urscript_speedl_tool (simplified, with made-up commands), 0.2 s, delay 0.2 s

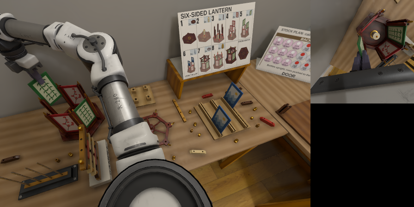R -475 411 440, 0 100 0, 92 0 -39, 3. Base. Head 0 52. Camera 680, 0 79 62, 100 0 0

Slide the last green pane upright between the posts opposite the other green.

speedl(in_tool([-0.002, 0.000, 0.144, 0.00, 0.00, 0.00]), a=5)
rq_move(254)
set_base([0.000, 0.000, 0.00])
set_head([0.00, 0.00])
